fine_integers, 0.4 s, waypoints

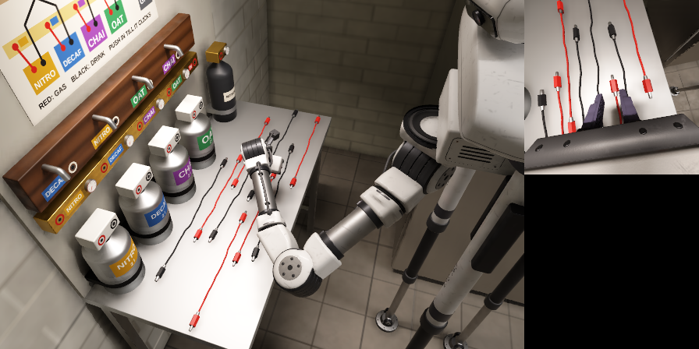R 654 -172 66, 1 -54 -84, -100 -1 -1, 28. Base. Camera 357 671 987, 25 -64 -73, -95 -32 -4
65388,-17224,6626,19053,-18967,5688,2784,0,0,0

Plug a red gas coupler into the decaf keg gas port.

64906,-19503,1887,18949,-19034,5645,2784,-9,20,0
